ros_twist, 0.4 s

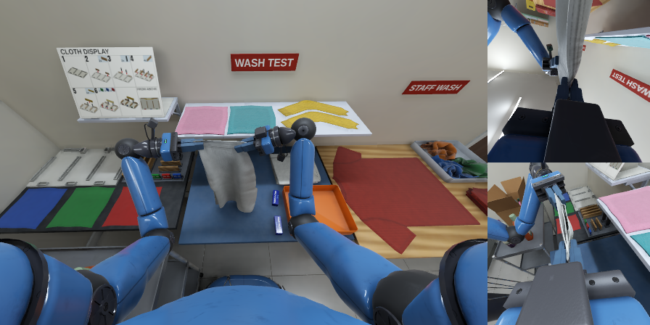R 530 17 1273, 8 91 -41, 100 -8 1, 9. L 529 156 1287, 23 -97 -11, 97 23 0, 7. Base. Head 0 50. Camera 108 0 1688, 64 0 -77, 0 -100 0

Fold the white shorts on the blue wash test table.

right_twist: {linear: {x: 0.001, y: -0.001, z: 0.001}, angular: {x: 0.00, y: 0.00, z: 0.00}}
right_gripper: {position: 0.005}
left_twist: {linear: {x: 0.004, y: -0.003, z: 0.001}, angular: {x: 0.00, y: 0.00, z: 0.00}}
left_gripper: {position: 0.006}
cmd_vel: {linear: {x: 0.000, y: 0.000}, angular: {z: 0.000}}
head: {pan: 0.00, tilt: 0.00}
